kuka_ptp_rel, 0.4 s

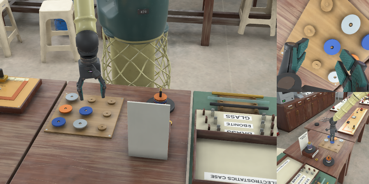R joints 140 9 -3 102 -8 -37 -2, 749 -325 105, 0 0 -100, 0 -100 0, 72. Torso joints 630. Base. Camera 1991 -374 935, -82 16 -56, 19 98 0

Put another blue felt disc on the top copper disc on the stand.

PTP_REL {A1 -3.05, A2 2.13, A3 -1.17, A4 -0.76, A5 -0.91, A6 2.60, A7 -1.60}
